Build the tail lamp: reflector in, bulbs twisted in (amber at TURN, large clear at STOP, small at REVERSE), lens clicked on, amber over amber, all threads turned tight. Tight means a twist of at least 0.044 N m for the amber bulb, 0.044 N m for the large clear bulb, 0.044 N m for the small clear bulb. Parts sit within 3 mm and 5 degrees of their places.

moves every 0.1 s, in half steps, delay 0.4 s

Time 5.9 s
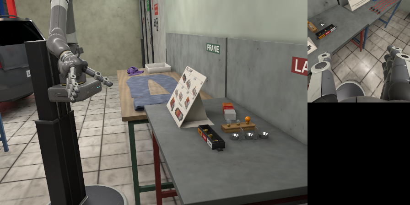C516 R433560526560566454436504423152t500408676i530590678m500590678r470590678e384450633

hold
B500500495
B500500482
B500500465
R497500499 B500500450
B500500440
B500500435
B500500436
B500500442
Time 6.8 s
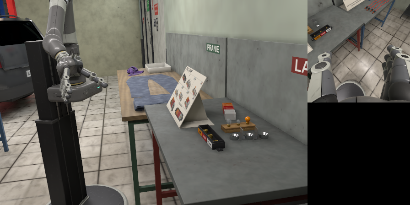C516 R425560522556566450431504428152t500408676i530590678m500590678r470590678e384450632

B500500453
B500500469
B500500487
R503500500 B506500498
B516500501
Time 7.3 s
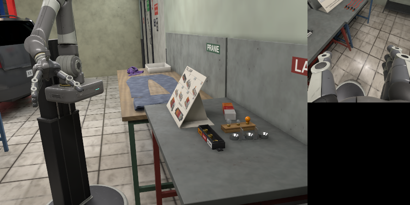C516 R399560511543566439416505446152t500408676i530590678m500590678r470590678e384450628

B528500501
B539500500
B549500500
B556500500
B561500500
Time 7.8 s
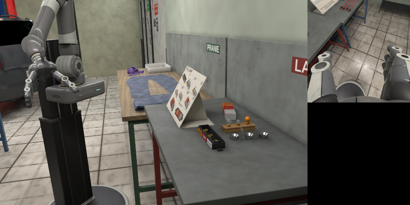C516 R398559508541566437414505449152t500408676i530590678m500590678r470590678e386450626

B563500499
B564500499
B562500500
B556500500
B548500500
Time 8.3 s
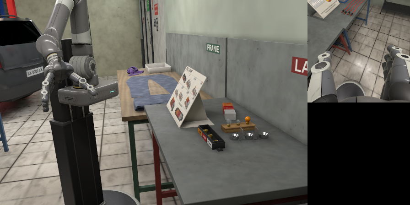C516 R422560490541566437414505449152t500408676i530590678m500590678r470590678e408450610

B539500500
B529500500
B517500499
hold
hold
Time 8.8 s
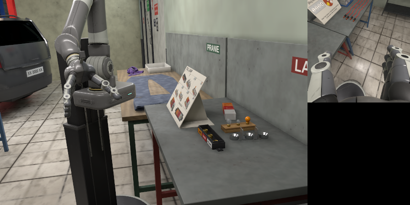C516 R447560472541566437414504449152t500408676i530590678m500590678r470590678e434450591

hold
hold
hold
hold
hold
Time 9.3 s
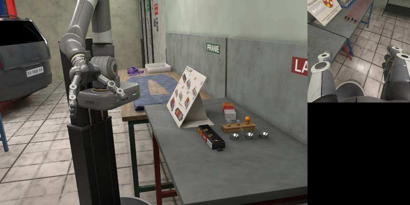C516 R451560469541566437414504449152t500408676i530590678m500590678r470590678e441450586

Ri500504498r500504498
Ri500515493r500515493
Ri500524487r500524487
Ri500528483r500528483
Ri500522484r500522484
hold
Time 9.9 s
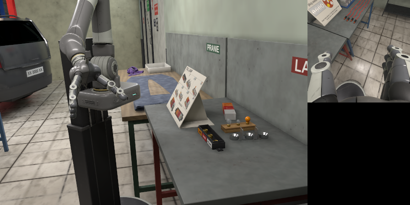C516 R451560469541566437414504449152t500408676i530591678m500590678r470591678e441450586

hold
Ri500505496r500505496
Rt500503500i500504496m500498500r500504496
R511502504501496504500t500511500m500489500
R527506509502490509500t500512500m500488500
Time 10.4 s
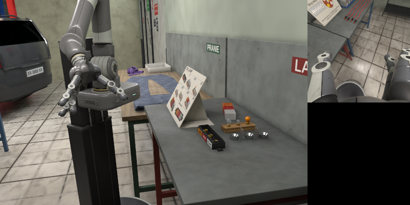C516 R451560469541566437414504449152t500407676i530621660m500590678r470621660e441450586

R553514519504480518500t500511499m500489499
R581520529505470526500t500509499m500490499
R595522535506464531500t500507500m500489500
R601524535507460532500t500506500m500488500
R601526535508458529500t500506500m500488500
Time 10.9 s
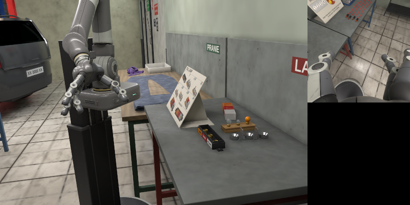C516 R455561470541569440417501445138t500418677i530624657m500579679r470624657e441450587

R601526535508456527500t500507500m500488500
R601526535508454524500t500508500m500495500
R601526535509454521500t500508499m500495500
R601526535509454518500t500509500m500496500
R601526535509452518500t500509500
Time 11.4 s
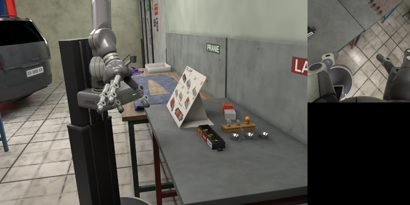C516 R482568481537583459444484418112t500428676i530624657m500563678r470624657e443451587

R602528537509450515500t500499500m500497500
R603528534510450513500t500507500i500496503m500483499r500496503
R603528534510450510500t500502500i500501500m500499500r500501500e511524390
R601528535511450507500t500505500m500502500
R601528535511450504500t500503500
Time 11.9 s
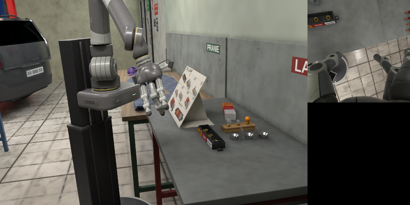C516 R510575491533592482489484402094t500438676i530624657m500555678r470624657e443451571

R602528537512450503500
R604528536513452500500
R603528534512452496500
R601528535512450493500
R602528537514452492500
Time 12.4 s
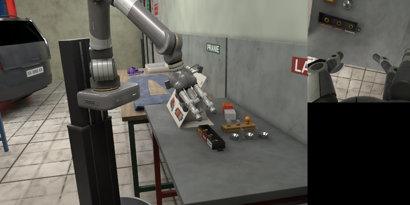C516 R538583502528596507537495407088t500442676i530625656m500553678r470625656e449458542

R602530537515452491500
R602530537516452488500e571600438
R601532535515454483500
R600534534516456482500
R598538535517458479500
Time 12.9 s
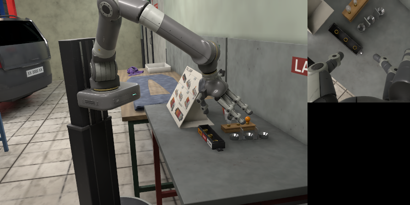C516 R567591513522592531576504435088t500443676i530625656m500554678r470625656e466477518

R591544533517460479500
R571542526514468482500
R552534518511478484500
R530518509506488488500
R512508503
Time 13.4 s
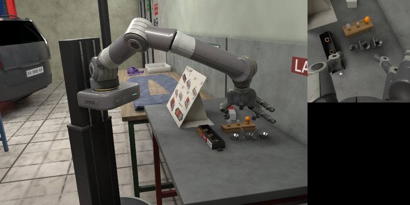C516 R594601523516583554597498474088t500443676i530625656m500554678r470625656e489508507

R503502500500500497500
hold
R502500499500500500500
hold
hold
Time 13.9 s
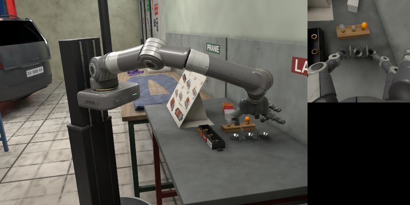C516 R604607527515577562599490489088t500443676i530625656m500554678r470625656e502526509

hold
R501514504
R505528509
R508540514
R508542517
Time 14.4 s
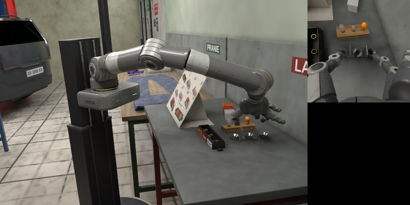C516 R604607527515577562599490490088t500443676i530625656m500554678r470625656e502527509

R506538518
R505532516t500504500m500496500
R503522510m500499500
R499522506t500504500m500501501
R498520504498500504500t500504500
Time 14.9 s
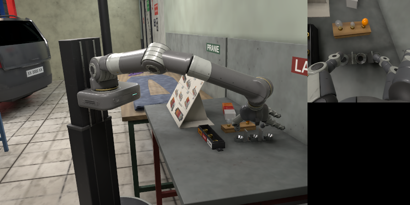C516 R606616530515577562599490490088t500443676i530625656m500554678r470625656e504531510

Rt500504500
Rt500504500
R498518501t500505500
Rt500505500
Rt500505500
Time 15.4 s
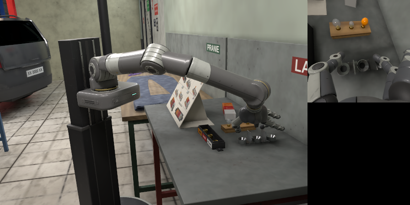C516 R606618532517577562598486489083t500447676i530625656m500553677r470625656e504532510

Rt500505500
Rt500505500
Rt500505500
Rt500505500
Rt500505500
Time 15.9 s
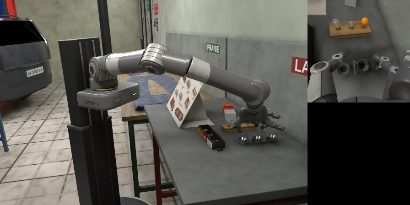C516 R606618532518577562598486489077t500453676i530625656m500553677r470625656e504532509

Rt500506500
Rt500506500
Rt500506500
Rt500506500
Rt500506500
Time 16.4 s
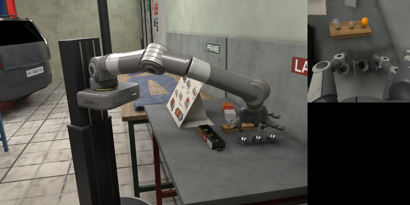C516 R606618532518577562598486489070t500459676i530625656m500553677r470625656e504532509

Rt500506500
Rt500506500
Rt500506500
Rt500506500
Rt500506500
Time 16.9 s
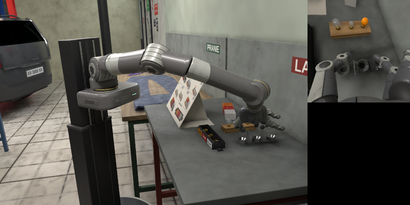C516 R606618532518577562598486489062t500468676i530625656m500553677r470625656e504532509

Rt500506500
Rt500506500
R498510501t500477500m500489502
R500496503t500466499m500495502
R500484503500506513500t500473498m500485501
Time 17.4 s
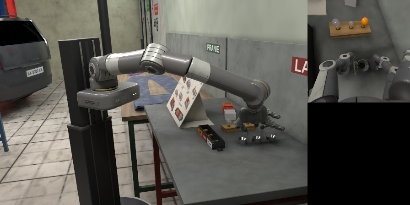C516 R606618532518577562598486489054t500476676i530625656m500553677r470625656e504532509

R498476504496518521500t500481498m500495501
R500474503494530525500t500490499m500503500e504464512
R500478503492536529500m500511500
R500482500492540529500
R501482502492542529500m500506499
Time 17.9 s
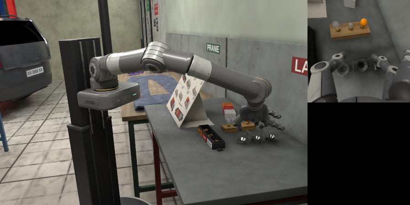C516 R606616532516578561599492485070t500451676i530625656m500544678r470625656e504530510

R501482502491544527500
R501484502490544526500
R502484503491544525500m500501500
R500484503492544522500
R501484502490544520500
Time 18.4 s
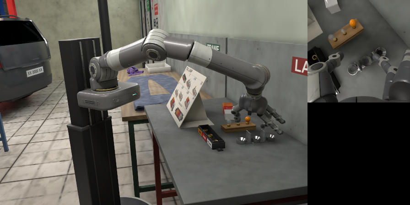C516 R606610532514586549585515450087t500443676i530625656m500553678r470625656e505519515

R500484503490546520500
R502484503489546519500
R502484503489546519500
R500484503489548516500e505472532
R500484503490548513500
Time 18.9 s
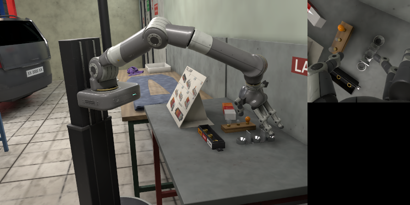C516 R607606532513593536551525418088t500443676i530625656m500555678r470625656e507507524

R501484502490548513500
R502484503490548513500
R504486505489548511500
R502488503489548509500
R507490502488550507500
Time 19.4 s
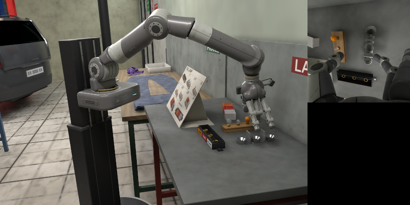C516 R607602533511597521505521402088t500443676i530625656m500555678r470625656e509499533

R512496503485548507500
R514502505481546508500
R509506505478546507500
R506508505475546504500
R505512504476546501500
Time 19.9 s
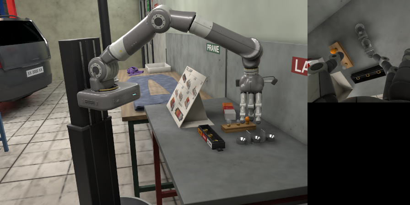C516 R608599533509599506458510410088t500443676i530625656m500555678r470625656e511494545

R504514505476546501500
R504514505474544500500
R504514505472544496500
R502516506472544494500e521526552
R504516505473542491500
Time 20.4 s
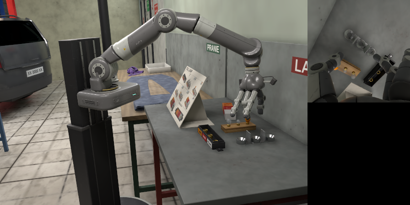C516 R610601534502599483422491437088t500443676i530625656m500555678r470625656e518495561

R502516503473540491500
R504512505475536491500
R504510505481526492500
R501508502488514494500
R499504498493506498500
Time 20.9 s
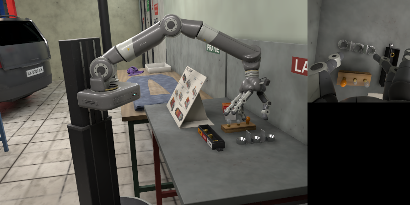C516 R611605534496592460404486478088t500443676i530625656m500555678r470625656e524502575

R499500498497504500500
R500500500
hold
hold
R498514497
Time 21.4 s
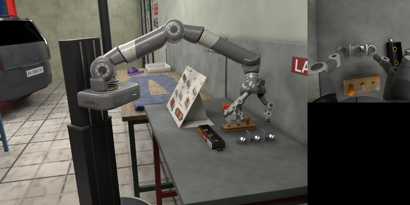C516 R612606535492586450401490497088t500443676i530625656m500555678r470625656e527508583

R495528491
R495540486
R493544485
R495544486
R499536488t500505500m500496500
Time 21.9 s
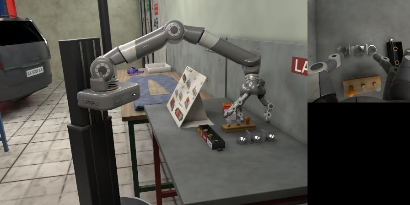C516 R611609534492586450401489498088t500443676i530625656m500555678r470625656e527509583

R498522491499500498500m500495500
R499510496t500505500m500495500
R500502500500500500500t500505500m500495500
R500500500t500505500m500495500
Rt500505500m500495500
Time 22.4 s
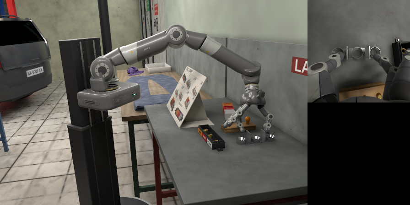C516 R610619531492586450401489498085t500445676i530625656m500553678r470625656e529514582

Rt500505500m500495500
Rt500505500m500495500
Rt500501500m500499500
Rt500505500i500497503m500492499r500497503
Rt500510499i500493506m500483497r500493506
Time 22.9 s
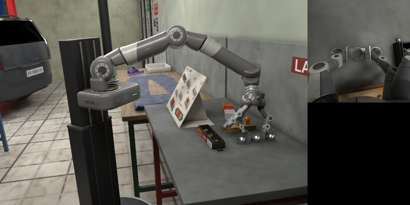C516 R610620530492586450401489498072t500451676i530625656m500546678r470625656e530515582

R500498500t500514498i500493506m500478496r500493506
R500486500i500492506r500492506
R497470500500498500500t500516498i500492506m500478496r500492506
R490454500500488500500i500492506r500492506
R483444501500474500500i500492505r500492505
R471438502500462500500i500492505r500492505e449400499
R460440503500454500500i500492505r500492505e435390495
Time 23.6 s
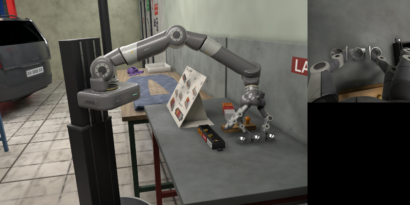C516 R610619530492586450401490498067t500453676i530618663m500543678r470618663e529515582

R445452505500450500500i500492505r500492505
R434468506500450500500i500492505r500492505
R424480506500450503500
R418488505500450503500
R415494505501450502500
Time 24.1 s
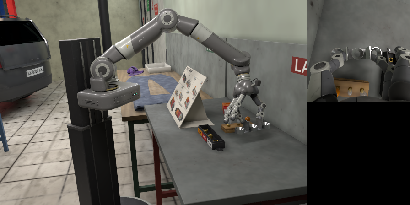C516 R605604531507586449405490471067t500454676i530606671m500543678r470606671e518492582

R417496507501452502500
R417498507501452502500i500501499r500501499
R417502507501450502500
R418506505501450502500
R418508505501450502500i500498500r500498500
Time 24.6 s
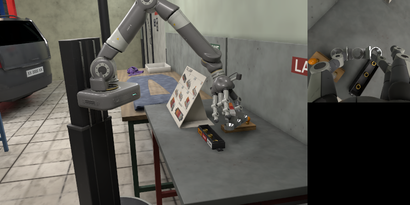C516 R585599532530586458431489429067t500454676i530598675m500543678r470598675e497470580

R418510505500450500500e454480477
R422512505500452500500i500497501r500497501e460484468
R437512503503460500500i500497501r500497501e474490470
R454512503503470500500e487496477
R474510502501484502500
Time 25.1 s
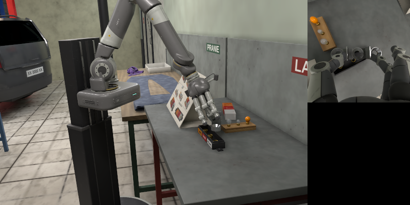C516 R562599535545586476472489405067t500454676i530599675m500543678r470599675e480460578

R490506500501494502500
hold
R500502500
R500500500500500500500
hold
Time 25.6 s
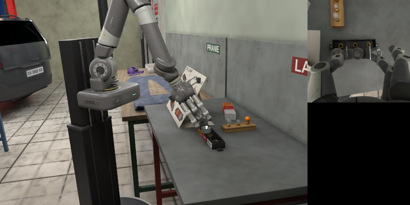C516 R547602536551586493505489401067t500454676i530594676m500543678r470594676e473457572

R499500498
hold
R501500502
R512504503
R528510504500498500500
R542516505
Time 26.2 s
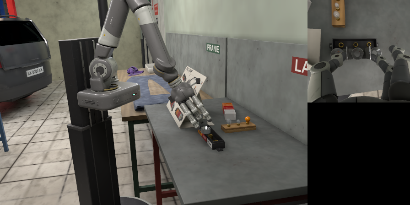C516 R547602536550586494506490401067t500453676i530594676m500543678r470594676e474457571

R551518506501500502500
R538522506
R521526501
R508528501
R503528500
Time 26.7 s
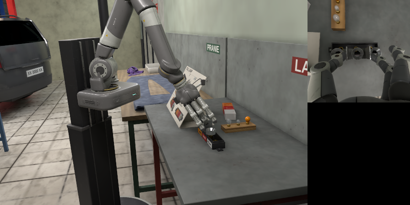C516 R554605537550586494506490401067t500453676i530594676m500543678r470594676e479459571

R499526498
R499524498
R500522500e527518512
R500520500
R500514500
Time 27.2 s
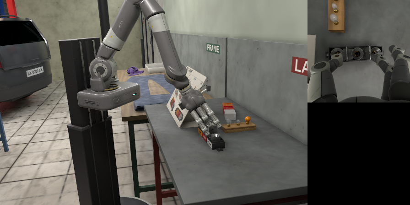C516 R558613538550587495506490401067t500453676i530594676m500543678r470594676e489465572

R499508498
R498504501
hold
hold
hold
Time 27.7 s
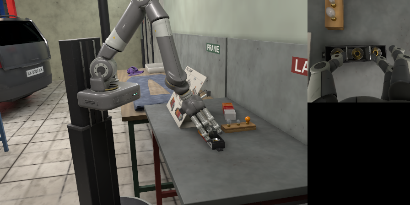C516 R558618538550587495506490401067t500453676i530594676m500543678r470594676e495469573

hold
R500500500
R500498500
R500496500
R500482500
R502466499
R511442501496510501500
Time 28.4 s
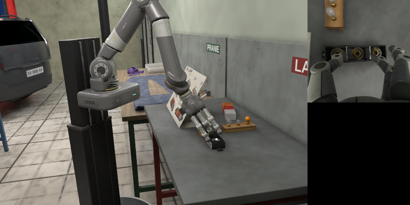C516 R558618538550587494506490401067t500453676i530594676m500543678r470594676e495469574

R527426502491520505500
R559428505485530504500
R586442504482536504500
R605464517485536504500
R612478524490536503500
